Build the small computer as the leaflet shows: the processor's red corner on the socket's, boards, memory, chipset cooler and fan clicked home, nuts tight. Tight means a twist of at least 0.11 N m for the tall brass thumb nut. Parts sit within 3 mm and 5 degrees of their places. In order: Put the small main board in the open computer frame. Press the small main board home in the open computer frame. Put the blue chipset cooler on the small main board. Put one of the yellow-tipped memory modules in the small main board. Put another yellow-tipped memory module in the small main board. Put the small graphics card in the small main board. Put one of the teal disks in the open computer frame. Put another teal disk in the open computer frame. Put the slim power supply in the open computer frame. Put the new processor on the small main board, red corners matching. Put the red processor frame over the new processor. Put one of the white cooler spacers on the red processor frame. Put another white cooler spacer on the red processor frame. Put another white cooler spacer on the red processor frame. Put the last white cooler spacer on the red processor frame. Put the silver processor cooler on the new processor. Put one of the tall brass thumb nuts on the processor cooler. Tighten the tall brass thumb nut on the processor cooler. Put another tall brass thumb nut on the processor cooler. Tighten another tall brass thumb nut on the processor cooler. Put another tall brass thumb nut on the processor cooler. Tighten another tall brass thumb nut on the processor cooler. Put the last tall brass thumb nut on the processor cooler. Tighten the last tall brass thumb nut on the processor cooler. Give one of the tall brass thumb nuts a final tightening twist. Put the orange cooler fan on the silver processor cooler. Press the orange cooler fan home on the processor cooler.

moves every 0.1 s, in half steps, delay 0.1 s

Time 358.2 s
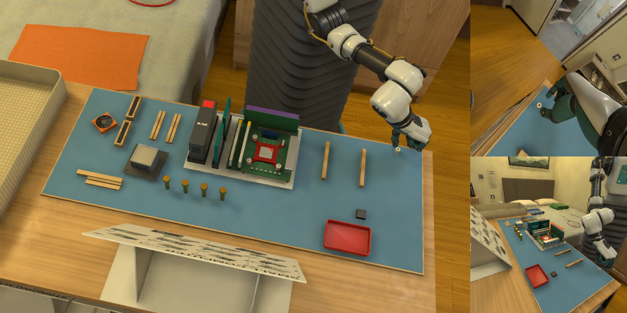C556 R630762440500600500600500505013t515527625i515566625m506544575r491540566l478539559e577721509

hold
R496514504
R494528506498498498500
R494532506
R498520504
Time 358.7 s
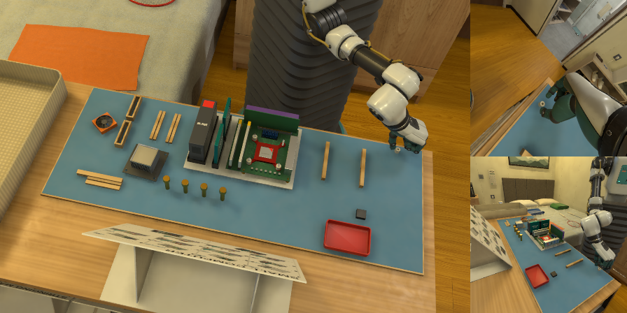C556 R629767441501600500600499506013t515527625i515566625m506544575r491540566l478539559e576722509

R500512504
R500506504
R500502502
hold
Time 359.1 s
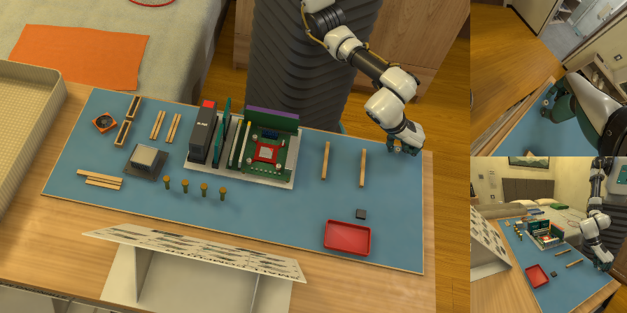C556 R629770441501600500600499506013t515527625i515566625m506544575r491540566l478539559e575722510

hold
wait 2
Rt500507499i500496500
hold
Rt500506500i500496500
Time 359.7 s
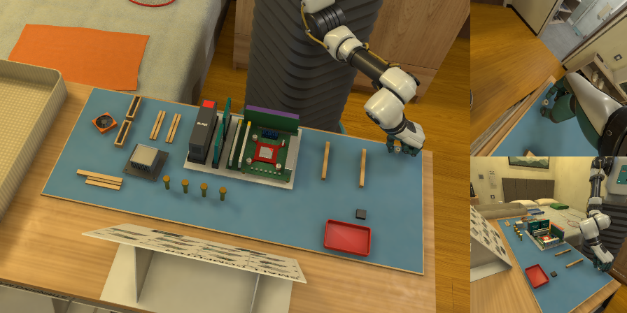C556 R629770441501600500600499506007t515531624i516564625m506544575r491540566l478539559e575722509

Rt500504500i500495500
Rt500503500i500495500
Rt500504500i500495500
Rt500502499i500498499
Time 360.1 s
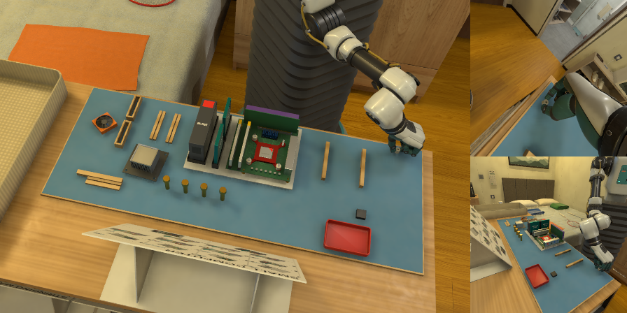C556 R629769441501600500600499506002t515534625i516560626m506544575r491540566l478539559e575722509

Rt500503499i500497499m500500498r500500499l501500499
R500490502m500500497r500501498l501500498
R500476502i500498499
R502472502m500500498r499501498l500500498
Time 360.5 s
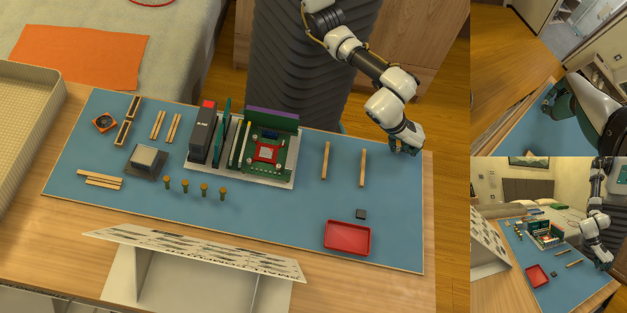C556 R629768441501600500600499506002t515534624i516559626m506544572r491541564l479539558e575722509

hold
hold
hold
R486482503500510502500
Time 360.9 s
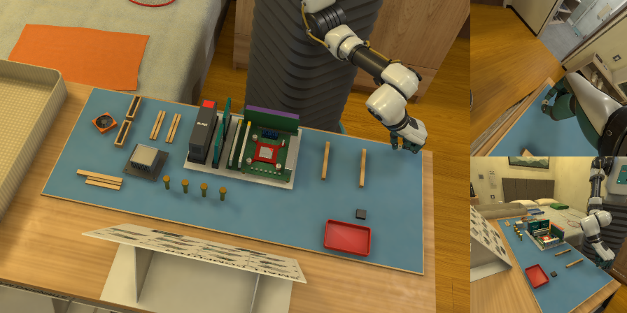C556 R629766441501600500600499506002t515534624i516559625m506544571r490541563l479539557e576722509

R472468503500518502500
R456464504500528500500
R448466504500534500500
R442472503500538500500
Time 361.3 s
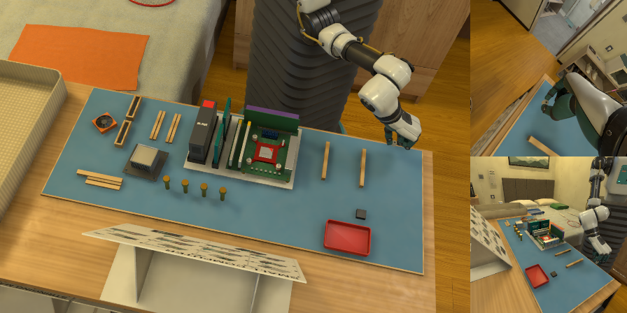C556 R621760441500600500599500488002t515534624i516559625m506544571r490541563l479539557e570726514

R442476503500538500500
R444480502500538500500
R444480502500538502500
R442482503500538502500
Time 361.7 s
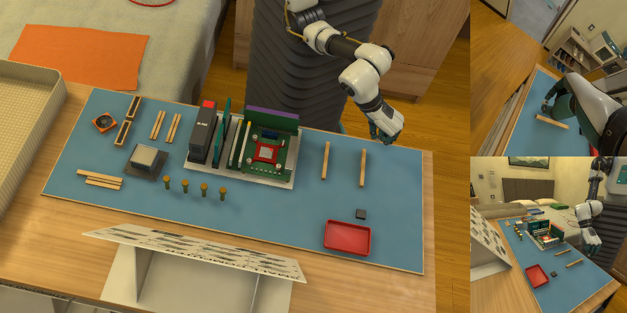C556 R609756441500600500592500462002t515534624i516559625m506544571r490541563l479539557e562730520

R442482503500540502500
R442484503500540500500
R444486502500538500500
R444488502500538502500
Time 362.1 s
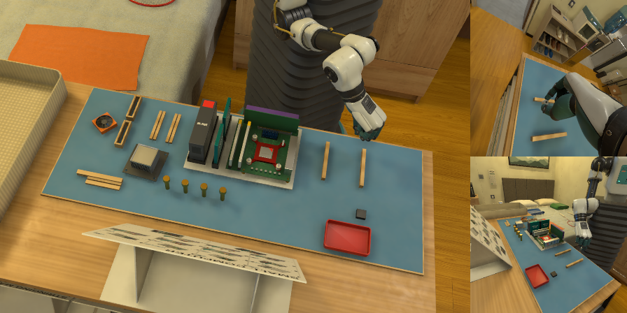C556 R597753441500600500578500438002t515534624i516559625m506544571r490541563l479539557e554732524

R446488500500538502500
R444488500498538502500
R442490503500538502500
R442490503500538500500
